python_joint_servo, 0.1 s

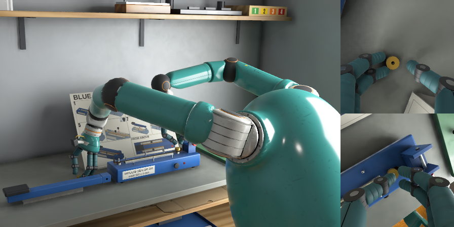R joints 119 42 -87 90 104 -100 -155, 474 -100 108, -10 -32 -94, -67 -68 30, 3, tips 0 -11 146, 12 9 147, -12 10 146. L joints 119 41 -116 62 -77 69 43, 656 221 20, 14 28 -95, 99 -1 15, 29, tips 0 23 145, 12 -26 147, -12 -19 144. Torso joints 432. Base. Camera -426 1056 578, 61 -75 -24, -77 -64 2
right.servo_j([2.069, 0.741, -1.526, 1.578, 1.807, -1.754, -2.712])
right.gripper.move(0.003)
right.move_thumb(0.000, -0.011, 0.146)
right.move_index(0.012, 0.009, 0.147)
right.move_middle(-0.012, 0.010, 0.146)
left.servo_j([2.069, 0.711, -2.026, 1.079, -1.343, 1.204, 0.751])
left.gripper.move(0.029)
left.move_thumb(0.000, 0.023, 0.145)
left.move_index(0.012, -0.026, 0.147)
left.move_middle(-0.012, -0.019, 0.144)
torso.move(0.432)
base.move(0.000, 0.000, 0.000)

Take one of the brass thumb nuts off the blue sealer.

right.servo_j([2.071, 0.741, -1.525, 1.577, 1.808, -1.756, -2.712])
left.servo_j([2.066, 0.708, -2.029, 1.083, -1.345, 1.202, 0.754])
left.gripper.move(0.033)
left.move_thumb(0.000, 0.022, 0.145)
left.move_index(0.012, -0.021, 0.147)
left.move_middle(-0.012, -0.027, 0.148)
